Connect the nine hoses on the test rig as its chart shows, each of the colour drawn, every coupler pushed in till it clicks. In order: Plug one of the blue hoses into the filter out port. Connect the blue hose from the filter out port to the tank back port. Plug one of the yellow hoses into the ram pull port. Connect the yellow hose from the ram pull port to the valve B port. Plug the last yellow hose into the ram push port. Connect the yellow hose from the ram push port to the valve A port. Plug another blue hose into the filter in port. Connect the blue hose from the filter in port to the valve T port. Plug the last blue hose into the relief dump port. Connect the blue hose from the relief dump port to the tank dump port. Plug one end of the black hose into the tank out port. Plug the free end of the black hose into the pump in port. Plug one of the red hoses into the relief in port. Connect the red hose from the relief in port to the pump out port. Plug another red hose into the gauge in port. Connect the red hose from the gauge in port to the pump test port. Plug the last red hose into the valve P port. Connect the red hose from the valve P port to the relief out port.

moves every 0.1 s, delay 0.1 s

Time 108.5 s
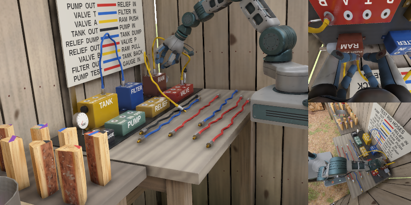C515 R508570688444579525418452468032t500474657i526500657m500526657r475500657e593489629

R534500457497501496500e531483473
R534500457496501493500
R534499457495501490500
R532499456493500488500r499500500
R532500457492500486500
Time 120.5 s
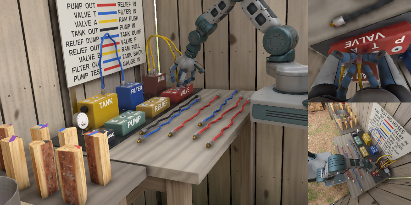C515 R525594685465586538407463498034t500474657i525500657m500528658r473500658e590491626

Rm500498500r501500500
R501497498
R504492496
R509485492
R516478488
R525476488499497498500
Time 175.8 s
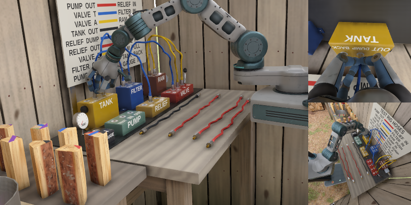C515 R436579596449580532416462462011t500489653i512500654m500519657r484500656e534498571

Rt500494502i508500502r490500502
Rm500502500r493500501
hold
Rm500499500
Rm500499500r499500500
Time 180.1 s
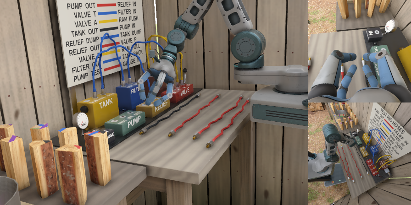C515 R489587558454568443471549582033t500474658i526500657m500526657r474500658e552487594

R495525504494500507500
R497518503496500504500
R498512501
R499507500499500501500
hold
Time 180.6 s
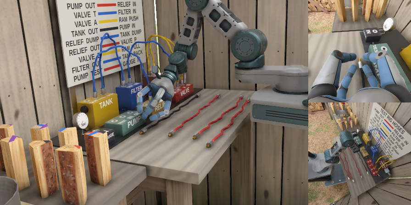C515 R486597559449559437467554578033t500474658i526500657m500526657r474500658e544497603

hold
hold
hold
hold
R499504501498501502500
R499510503496501503500
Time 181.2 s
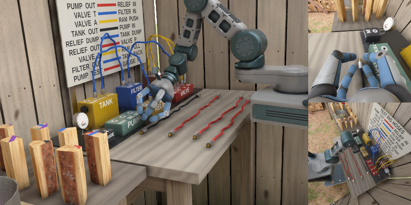C515 R486597559448558437467554577033t500474658i526500657m500526657r474500658e543499604

R498517505495500504500
R497520504495500504500
R497517502496500503500
R499512501
R504507499
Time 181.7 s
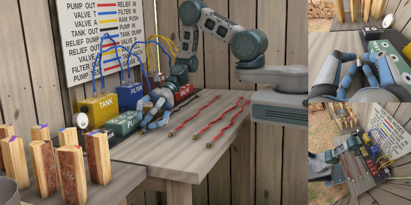C515 R485605560445550433464558573033t500474658i526500657m500526657r474500658e538510612

R509503496
R513500493
R515500491
R514501492
R511500493
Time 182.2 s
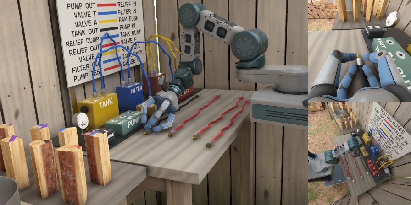C515 R489607558444550433464558573033t500474658i526500657m500526657r474500658e538512613

R505494497
R500488499501498499500
R498486501503493496500
R497488501506489493500
R496490502508487492500
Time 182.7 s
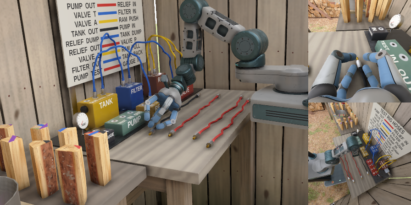C515 R492603557450553432461557573033t500474658i526500657m500526657r474500658e541503608

R495490502509486492500
R496491501508487493500
R497493500507490495500
R498496500504494497500
hold
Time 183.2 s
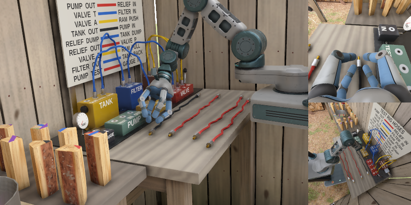C515 R491599557471567432453552571033t500474658i526500657m500526657r474500658e543497601

hold
hold
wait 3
R500501500
R500501499
hold
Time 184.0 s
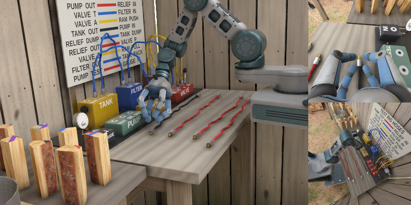C515 R491599557473568432452552571033t500474658i526500657m500526657r474500658e543497600

hold
hold
R501504501497499502500
R501509502495498503500
R501515503494497502500
R501517502495498502500
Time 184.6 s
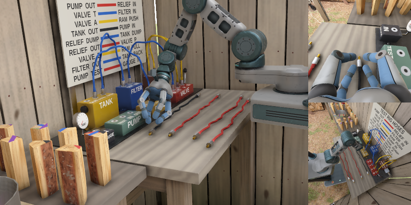C515 R491601557473564428449554567033t500474658i526500657m500526657r474500658e540502604

R501515501497499501500
R501512501
R501508500
R500505500t500506500i495500500m500495500r505500500
R500503500
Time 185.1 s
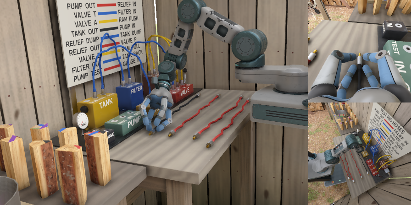C515 R491607558474561425448556564033t500474658i526500657m500526657r474500658e537508607

R500502500t500506500i495500500m500495500r506500500
R500502500t500506500i495500500m500495500r506500500
R500503500t500506500i495500500m500495500r506500500
R500503500t500506500i495500500m500495500r503500500
R500503500t500506500i495500500m500501500r500500499
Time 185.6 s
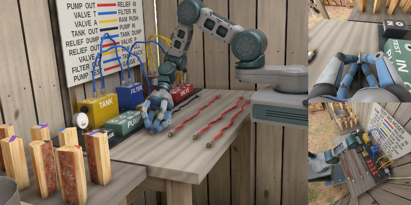C515 R491609558474561425448556564015t500484658i518500658m500519658r482500658e536509608

R500504500t500506500i495500500
R500505500t500506500i495500500
Rt500506499i495500500
Ri494500500
Rt500502499i493500499r499500501
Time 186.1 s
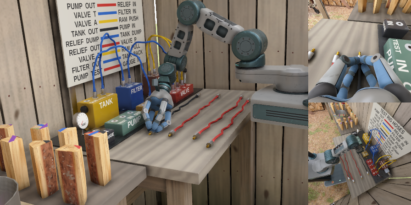C515 R491609558473561425447556564008t500491658i513500658m500519657r482500657e536510608

Ri493500499
Rt500510494i486500491m500490495r510500495
Rt500518489i475500483m500479488r522500488
Rt500524484i466500474m500470481r531500480
Ri467500476
Ri468500476r529500481
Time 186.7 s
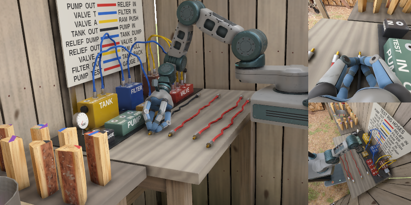C515 R491610558473561425447556564005t500493657i510500658m500517656r484500656e536510608

hold
hold
R500497500502500499500
R501489499503500499500
R502477495505500498500t500520488i471500480m500474485r526500484
R504469491508500497500t500516491i477500485m500480489r520500489
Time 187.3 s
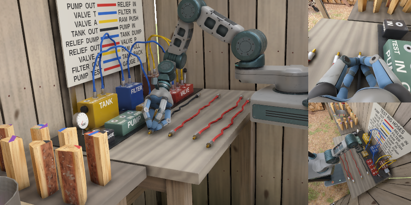C515 R491607558474564427448554566004t500494657i510500658m500517656r484500656e537507606

R508465482512500495500t500517490i475500483m500478488r522500487
R513465472515499494500t500519488i472500481m500475485r525500485
R518468462518499493500t500521486i469500478m500472483r528500482
R521471457519500493500t500522485i468500476m500471481r529500480
R522473454520499493500r529500481
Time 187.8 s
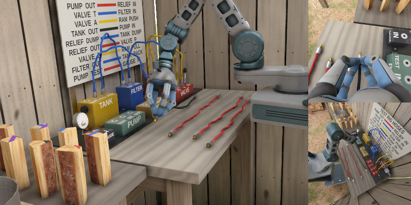C515 R498590545481582446452540578004t500494657i510500658m500517656r484500656e552485584

R522475453520497492500
R522475453520495493500
R521475453520493493500
R522475453520490494500
R521475452521489495500
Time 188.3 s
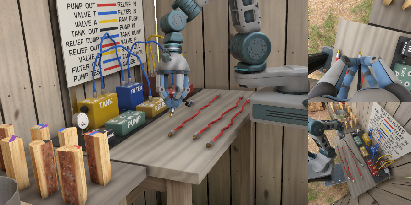C515 R510577522494597477449517584004t500494657i510500658m500517656r484500656e571477557

R521475453521488496500
R520476455521488496500
R511479466522488497500
R500483478522487498500
R487488494521487499500t500521486
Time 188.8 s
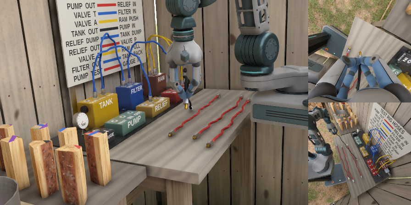C515 R518565502501599515432490573004t500494657i510500658m500517656r484500656e572477537

R477492508520488500500
R468496520519488501500
R462498528520488502500e476527448
R460498533519488502500e481524460
R459498535516487502500e484517477
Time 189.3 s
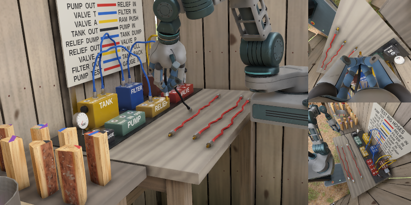C515 R503560511493589545419468550004t500494657i510500658m500517656r484500656e561487512

R457497536511487502500e485510497
R456497536507487502500e485505511
R456497536504487502500
R456497537503487501500
R457497538501487501500
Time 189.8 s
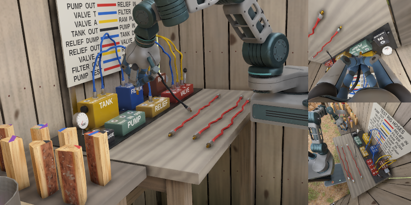C515 R480559529479582553412461526004t500494657i510500658m500517656r484500656e553492511

R458498539501487500500
R460498541500487500500
R461499542500487501500
R462500544500488501500
R463501544500490500500
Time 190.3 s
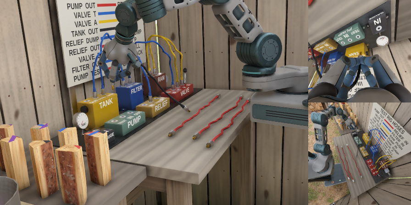C515 R459558549467582548408460506004t500494657i510500658m500517656r484500656e545492526

R462501543500492500500
R462501543501494501500
R464505542501496501500
R466511540500497500500
R471519534
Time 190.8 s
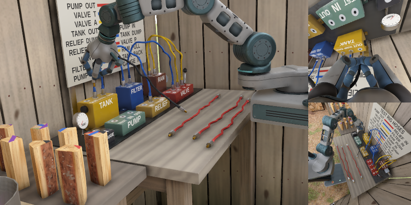C515 R440559570463582544408460496004t500494657i510500658m500517656r484500656e533499539

R476524528
R483523519
R489521512
R495515507
R498509502
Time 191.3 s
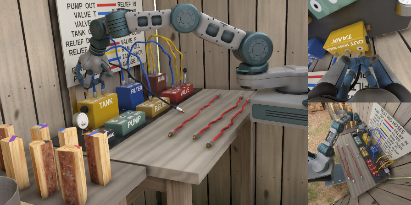C515 R430570581462582544408461495004t500494657i510500658m500517656r484500656e523513547

R499504501
hold
hold
hold
hold
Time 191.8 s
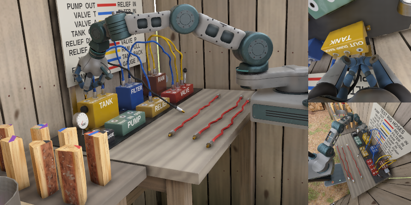C515 R430572582462582544408460495004t500494657i510500658m500517656r484500656e522513547

R500503501503500497500
R501505500503500496500e485541491
R500508499e490533495
R500506502
R500504505e500498503
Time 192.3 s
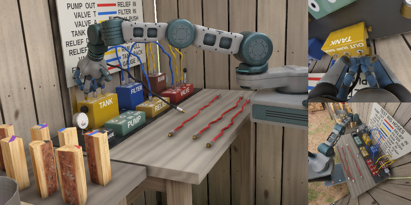C515 R429574582465582546407463494004t500494657i510500658m500517656r484500656e518525546

R498505504e503491503
R499505502e500498502
R500503500e497509500
R500502499e497511499
Re499504499
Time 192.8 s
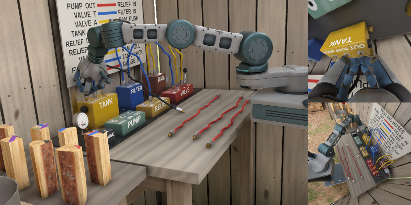C515 R429576583465582546407463494004t500494657i510500658m500517656r484500656e518526546

hold
hold
hold
hold
hold
